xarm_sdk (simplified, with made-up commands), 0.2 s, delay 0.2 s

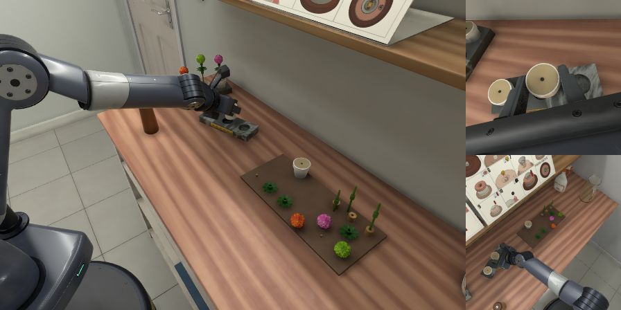R 475 556 78, 26 73 -64, 94 -35 -1, 43. Base. Camera 653 -194 568, -17 73 -66, 98 19 -4
arm.set_servo_cartesian([475.2, 556.0, 78.2, -179.5, -50.5, 69.4])
arm.set_gripper_position(330)
base.move(0.0, 0.0, 0.0)

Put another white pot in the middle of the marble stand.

arm.set_servo_cartesian([462.4, 567.4, 70.2, -179.3, -50.6, 69.3])
arm.set_gripper_position(293)
base.move(0.1, 0.0, 0.0)
